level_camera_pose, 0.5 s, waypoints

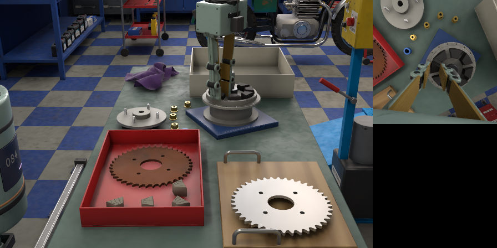R 89 448 1242, 0 100 0, 67 0 74, 30. Camera 561, 0 41 91, 100 1 0
R522612560500600500567500574030

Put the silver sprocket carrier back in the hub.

R520594560500600500564500577030
